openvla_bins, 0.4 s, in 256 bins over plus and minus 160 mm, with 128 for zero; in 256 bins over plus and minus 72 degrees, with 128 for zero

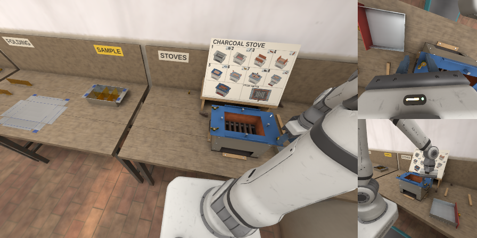R 447 91 562, 0 62 78, -98 14 -11, 43. Base. Camera 674, 0 -62 -78

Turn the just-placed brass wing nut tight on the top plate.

135 105 146 128 128 128 102 128 128 128
